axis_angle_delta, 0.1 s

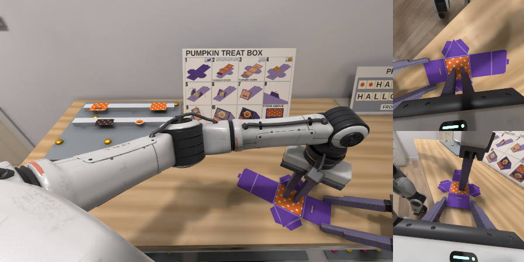R 491 -148 17, -1 85 -53, 100 1 0, 75. L 499 -58 14, 0 0 -100, 0 100 0, 15. Base. Head 31 43. Camera 141 43 499, 63 38 -68, 52 -86 0

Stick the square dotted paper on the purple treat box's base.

right position: 0.0 0.0 0.0; rotation: 0.65 -0.01 -0.76 0.1; gripper: 7.0
left position: -1.4 0.0 0.1
base: 0.0 0.0 0.0
head: -0.1 0.0
